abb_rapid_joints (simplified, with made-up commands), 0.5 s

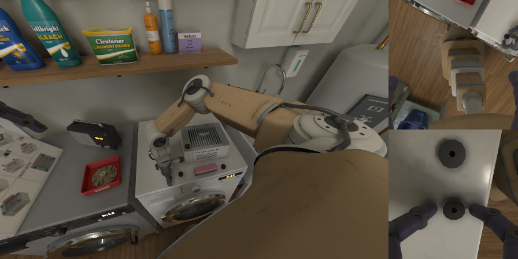R joints 85 14 -125 86 -53 -2 12, 376 -181 17, 0 0 -100, -88 48 0, 37, tips 0 -27 146, 0 27 146. L joints 155 -11 -145 71 -37 80 -91, 398 96 486, 0 0 -100, 0 -100 0, 126, tips 0 75 146, 0 -74 147. Torso joints 622. Base. Head -45 44. Camera 75 -59 645, 51 -51 -70, -71 -71 0
T_ROB_R: MoveAbsJ [85.4,13.6,-125.4,86.0,-53.2,-2.5,11.5], v10, fine, tool0;
T_ROB_R: g_MoveTo 36.8;
T_ROB_R: Set_thumb [0.0,-26.8,145.6];
T_ROB_R: Set_index [0.0,26.6,146.4];
T_ROB_L: MoveAbsJ [155.5,-10.6,-145.4,71.5,-37.4,80.4,-91.4], v10, fine, tool0;
T_ROB_L: g_MoveTo 126.1;
T_ROB_L: Set_thumb [0.0,74.6,146.0];
T_ROB_L: Set_index [0.0,-74.1,146.5];
Set_torso [621.6];
Set_base [0.0,0.0,0.0];
Set_head [-44.9,44.0];

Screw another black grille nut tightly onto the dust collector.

T_ROB_R: MoveAbsJ [85.4,13.7,-125.4,86.1,-53.2,-2.6,11.6], v10, fine, tool0;
T_ROB_R: g_MoveTo 24.4;
T_ROB_R: Set_thumb [0.0,-20.1,145.6];
T_ROB_R: Set_index [0.0,18.7,146.5];
